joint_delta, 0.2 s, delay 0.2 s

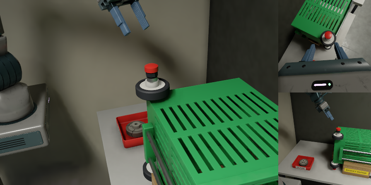R joints 51 -2 30 106 -28 50 -126, 473 -249 512, 27 -51 -81, -88 -48 1, 56. Torso joints 516. Base. Camera 307 -927 691, 20 86 -47, 96 -27 -7

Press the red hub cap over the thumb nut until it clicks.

R488477506503514524505500
